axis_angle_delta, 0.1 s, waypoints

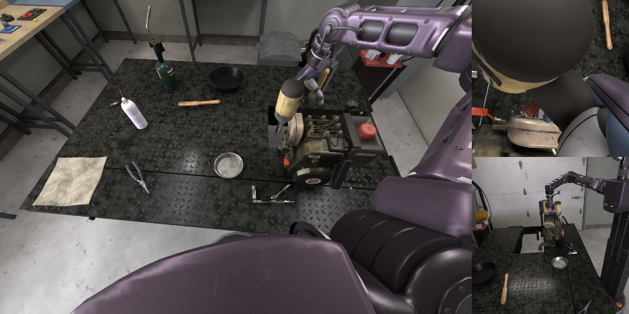R 469 -310 434, -39 -32 -86, 64 58 -51, 35, tips 13 -7 102, 17 60 102, 4 22 63, -8 22 63, -15 27 70. Base. Head -12 60. Camera 119 -18 809, 48 -10 -87, -21 -98 0

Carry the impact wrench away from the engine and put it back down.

position: 0.0 0.0 0.3; rotation: 0.66 -0.73 -0.20 0.6; gripper: 3.6; thumb: -0.1 -0.1 0.0; index: 0.0 0.0 0.0; middle: 0.0 0.0 -0.6; ring: 0.0 0.1 -0.8; little: 0.5 0.0 -0.5
base: 2.1 11.3 -1.3
head: -0.2 -0.2
